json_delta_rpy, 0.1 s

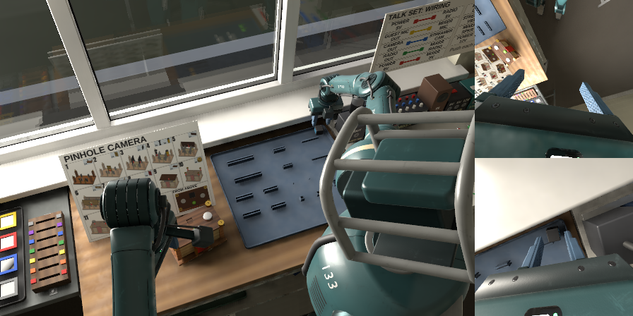R 212 -767 65, 6 -12 -99, -91 -42 0, 42. L 390 147 566, 0 0 -100, 0 100 0, 110. Base. Camera 171 393 1226, 19 -60 -77, -96 -28 -2

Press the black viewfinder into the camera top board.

{"right": {"position": {"x": -0.1, "y": 0.8, "z": -5.4}}}
